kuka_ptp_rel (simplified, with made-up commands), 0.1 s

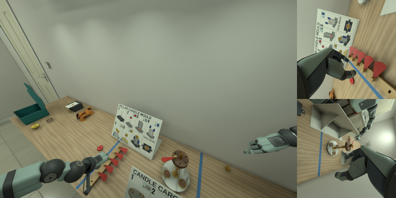R joints 158 54 2 78 39 -77 -172, 442 -436 321, 35 11 -93, -28 96 1, 33, tips 13 7 104, 13 71 105, 5 36 62, -9 34 55. L joints 115 83 45 135 32 33 -102, 419 292 140, 24 27 -93, -80 60 -3, 20, tips 13 -17 104, 12 -62 105, 5 -37 62, -8 -34 55. Torso joints 791. Base. Camera 143 7 748, 86 7 -51, 8 -100 0

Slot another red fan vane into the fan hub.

R: GRIP(33.9)
L: PTP_REL {A1 -1.20, A2 1.44, A3 -1.20, A4 -0.78, A5 -2.43, A6 1.69, A7 -1.06}
